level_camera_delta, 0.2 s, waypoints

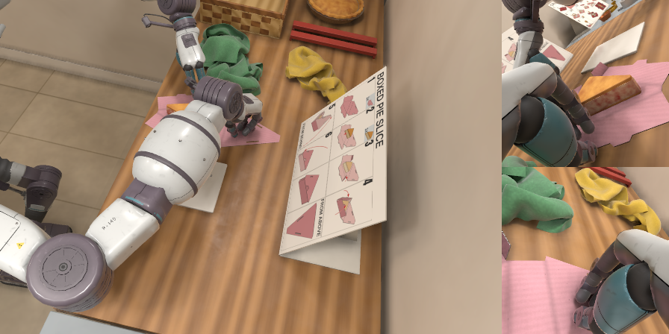R 54 836 697, -5 100 3, 74 2 68, 6, tips 22 45 153, 29 71 154, 6 71 153. L -77 831 834, 18 95 -24, -37 30 88, 11, tips 21 -43 153, 30 -74 155, 6 -75 154. Camera 857, 9 82 56, 99 -10 0

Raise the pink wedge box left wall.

R500511500500500501502t500500500i500501500m500501501 L501505500500500501502t500502501m499500500
